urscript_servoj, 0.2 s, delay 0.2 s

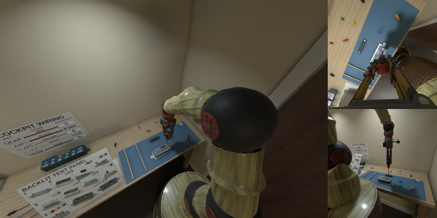R joints 8 -10 30 115 0 45 -133, 424 -52 1090, 0 0 -100, -82 -58 0, 31. Torso joints 285. Base. Camera 49 156 1779, 64 -30 -71, -43 -90 0
servoj([0.1354, -0.1825, 0.5278, 2.0139, 0.0049, 0.7828, -2.3228])
rq_move(196)
set_torso([0.285])
set_base([0.000, 0.000, 0.0000])

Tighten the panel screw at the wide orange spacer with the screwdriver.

servoj([0.1609, -0.1694, 0.5415, 2.0125, 0.0015, 0.7539, -2.8510])
rq_move(212)
set_base([0.000, 0.000, 0.0003])
